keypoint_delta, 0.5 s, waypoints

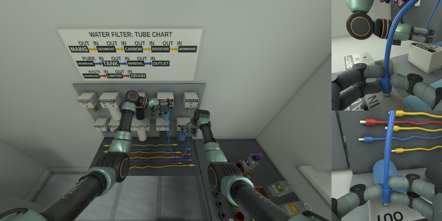R 161 667 514, -20 96 20, -98 -19 -8, 6, tips 0 -13 130, 12 9 130, -12 11 131. L 28 435 512, 89 44 16, -45 89 8, 6, tips 0 12 129, 12 -10 130, -12 -12 131. Base. Head 0 41. Camera 861, 0 65 76, 100 0 0

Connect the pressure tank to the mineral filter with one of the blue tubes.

R500500504494500501506502502t500522483i500483489m500480487 L500500506503496501498506501t500478483i500517489m500521487 B500500500 E500501
